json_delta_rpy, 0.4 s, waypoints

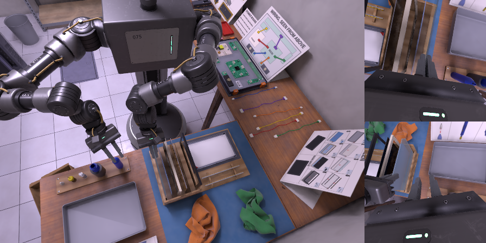R 536 -217 244, 57 30 -76, 46 -89 0, 22. L 530 -72 161, 52 6 -85, 10 -100 0, 4. Base. Camera 798 -79 977, -44 18 -88, 23 97 8

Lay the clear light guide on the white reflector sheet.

{"right": {"position": {"x": -0.6, "y": 0.1, "z": 0.4}, "rotation": {"roll": 0.0, "pitch": -0.1, "yaw": 0.0}}, "left": {"position": {"x": -8.6, "y": 12.2, "z": 130.2}, "rotation": {"roll": -0.8, "pitch": -0.1, "yaw": -1.6}, "grip": 0.00}}
